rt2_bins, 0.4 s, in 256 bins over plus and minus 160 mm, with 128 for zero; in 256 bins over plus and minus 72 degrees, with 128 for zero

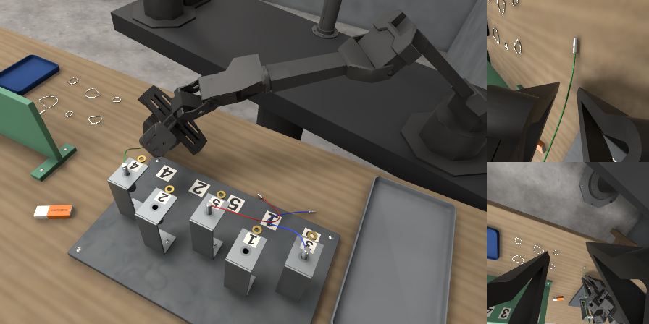R 329 -262 1051, 11 11 -99, -72 69 -1, 46. L 522 -46 872, 25 -58 -78, -13 77 -62, 23. Camera 833 384 1408, -55 -34 -76, -59 80 6

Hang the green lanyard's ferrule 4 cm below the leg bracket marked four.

0 128 128 128 128 128 128 78 129 127 126 128 128 128 255
